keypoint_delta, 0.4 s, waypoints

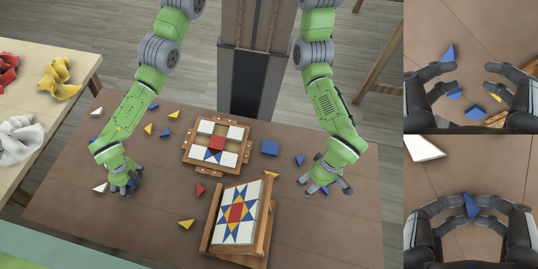R -290 903 379, 0 100 0, 44 0 90, 14, tips 19 -16 131, 18 13 131, -18 13 131, -18 -10 131. L 326 851 344, 0 100 0, -89 0 -46, 39, tips 18 28 131, 18 -28 131, -18 -28 130, -18 28 131. Base. Camera 914, -4 84 54, 100 4 0

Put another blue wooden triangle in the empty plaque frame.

R500500500506500512494500488t500504498i500494496m500494497r500507496 L500500500496500498504500502t500500500i500500500m500500500r500500500 B500500500
